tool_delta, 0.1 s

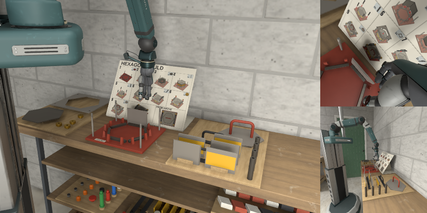R -71 390 1143, -18 80 -57, 24 60 77, 21, tips 16 36 124, 23 71 98, 5 74 104. Base. Camera 553, 1 35 94, 100 -3 0

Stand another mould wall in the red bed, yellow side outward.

R447485505501501500501t500500500m500500500 B500500500
